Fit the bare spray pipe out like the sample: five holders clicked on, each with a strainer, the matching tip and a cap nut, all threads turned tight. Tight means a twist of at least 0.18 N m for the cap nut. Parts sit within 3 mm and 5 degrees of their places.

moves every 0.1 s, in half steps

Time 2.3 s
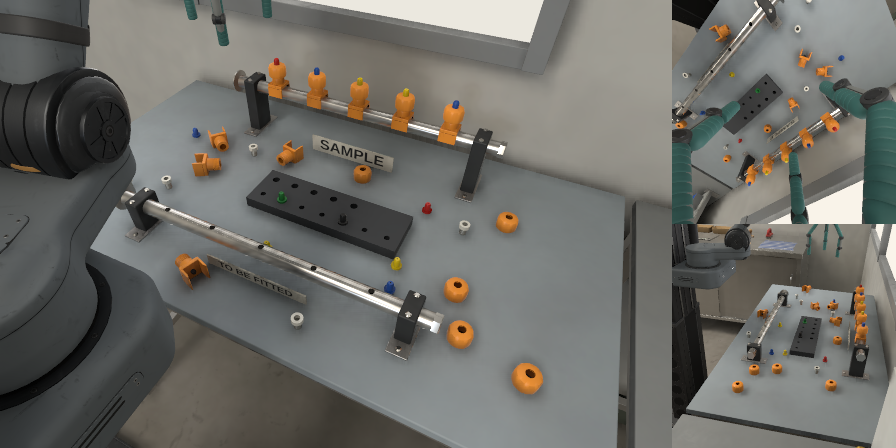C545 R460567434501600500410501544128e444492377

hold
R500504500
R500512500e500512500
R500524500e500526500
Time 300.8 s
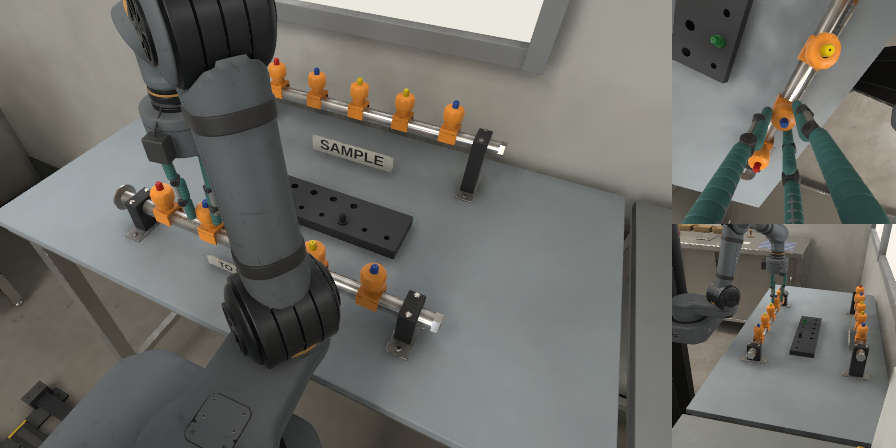C545 R449622384500600500566500425037e477528336

R500500502500546500500
R500500502500574500500
R500500502500594500500
R500500502500604500500
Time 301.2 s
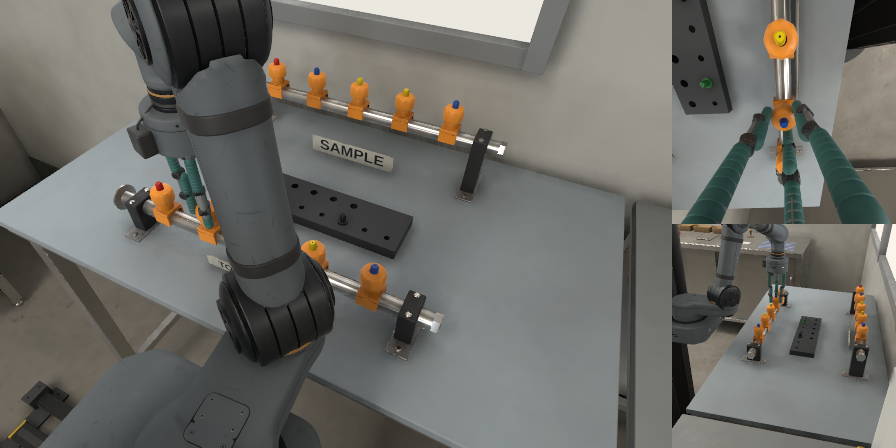C545 R449622384500600500513500401037e476528335

R500500502500606500500
R500500502500606500500
R500500502500604500500
R500500502500604500500
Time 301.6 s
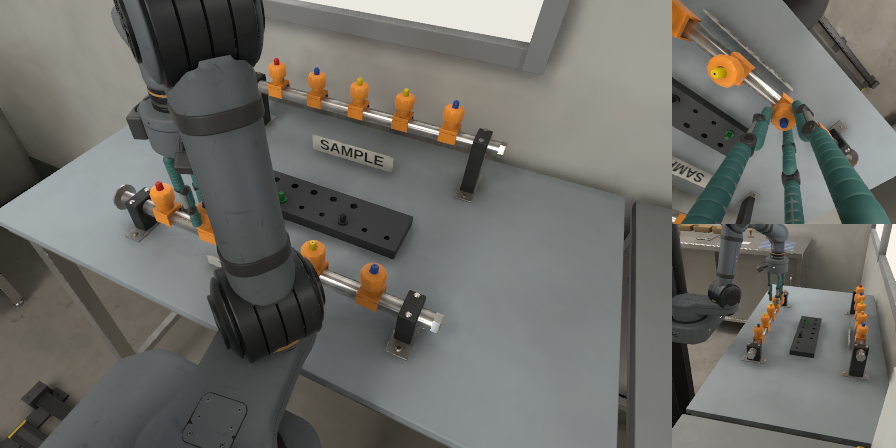C545 R449622383500600500437500422037e475528335

R500500502500604500500
R500500502500606500500
R500500502500606500500
R500500502500604500500
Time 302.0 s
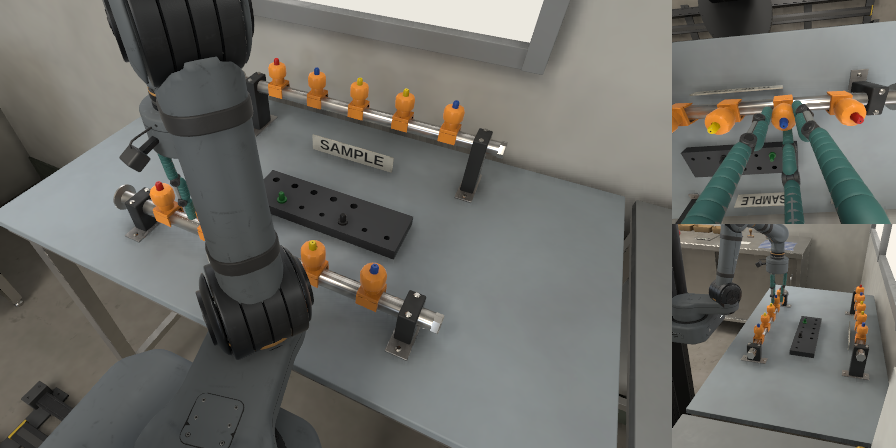C545 R449622383500600500400500492037e473527334

R500500502500606500500
R500500502500604500500
R500500502500606500500
R500500502500606500500
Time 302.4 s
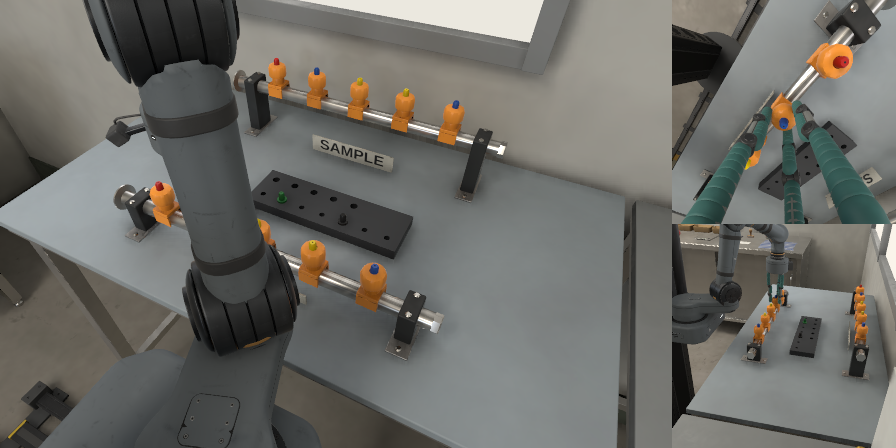C545 R449622383500600500425500566037e471527333

R500500502500604500500
R500500502500604500500
R500500502500604500500
R500500502500604500500e491500497
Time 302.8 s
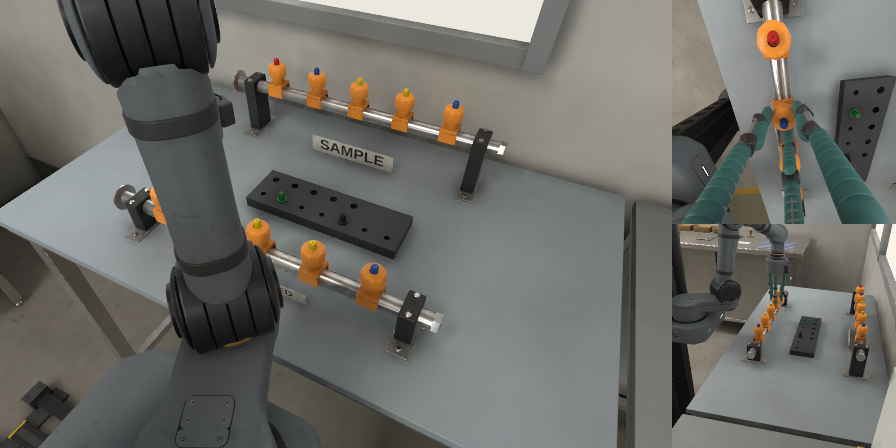C545 R449622383500600500495500600037e467526332

R500500502500602500500
R498500502500578500500
R500500502500550498500
R500500502500528500500
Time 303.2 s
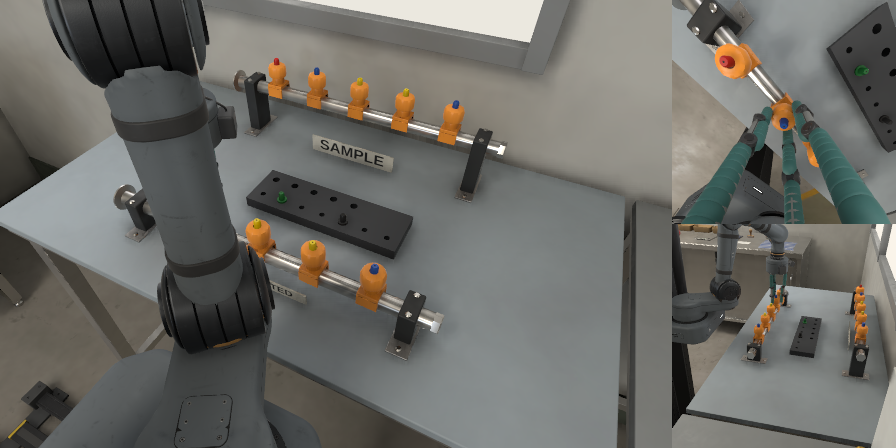C545 R449622383500600500542500591036e466526332

hold
hold
R500500502500504500511
hold
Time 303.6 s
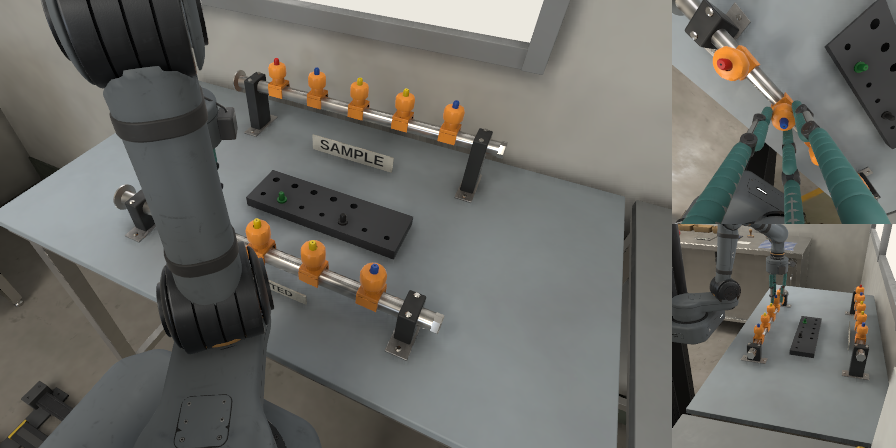C545 R449622383500600500545500590038e465526332

hold
hold
hold
R500492498
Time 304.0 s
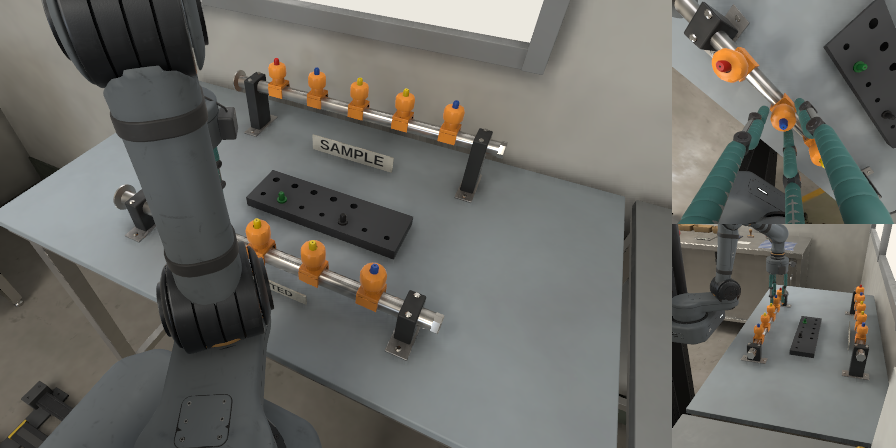C545 R449622384500600500546500589047e465526332

R500480500
R500456500
R500434500500498500500
R503424508500490500500
